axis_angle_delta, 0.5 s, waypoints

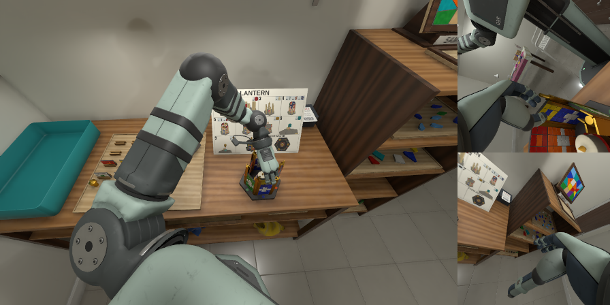R 405 -253 422, 1 0 -100, 100 0 1, 81, tips 13 -10 103, 18 89 104, 3 90 105, -11 90 102. L 435 85 153, 3 -28 -96, 71 68 -18, 21, tips 12 -23 104, 19 -55 105, 5 -56 105, -8 -35 50. Base. Head 33 53. Camera 117 40 683, 50 33 -80, 55 -84 0

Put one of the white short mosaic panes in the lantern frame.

right position: 0.0 0.0 0.0; rotation: -0.13 0.99 0.07 0.4
left position: 1.7 8.6 4.6; rotation: 0.08 0.04 1.00 18.0; gripper: 2.0; thumb: 0.1 -0.1 0.1; index: 0.0 0.0 0.0; middle: 0.1 0.1 0.0; ring: 0.0 0.1 0.5
base: -0.1 0.0 0.0
